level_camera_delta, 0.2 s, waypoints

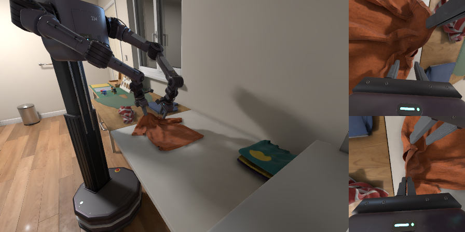R -206 408 1018, 17 97 19, 56 6 -83, 3. L -90 425 1038, -34 87 34, -49 -48 73, 40. Base. Camera 1305, 0 39 92, 100 1 0

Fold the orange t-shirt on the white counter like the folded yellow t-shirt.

R500500500500500500501 L495515503502501501500 B500500500
